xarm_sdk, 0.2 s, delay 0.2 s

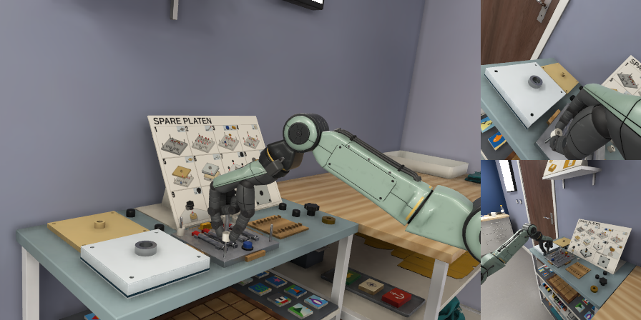R 508 168 71, 5 2 -100, 94 34 5, 3, tips 20 40 148, 21 70 150, 8 55 76, -13 52 68. Base. Camera -92 691 377, 73 -66 -19, -65 -75 9
arm.set_servo_cartesian([508.3, 168.2, 71.2, 176.9, -0.4, 110.0])
arm.set_gripper_position(24)
arm.move_thumb(20.2, 39.8, 148.4)
arm.move_index(21.5, 69.8, 149.7)
arm.move_middle(8.0, 54.6, 76.1)
arm.move_ring(-13.4, 51.6, 67.6)
base.move(0.0, 0.0, 0.0)

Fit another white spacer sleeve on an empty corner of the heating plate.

arm.set_servo_cartesian([508.3, 167.3, 50.1, 176.9, -0.4, 110.0])
arm.set_gripper_position(2)
arm.move_thumb(22.5, 54.0, 144.2)
arm.move_index(24.4, 55.4, 144.8)
arm.move_middle(7.9, 53.7, 76.5)
arm.move_ring(-13.4, 51.7, 67.5)
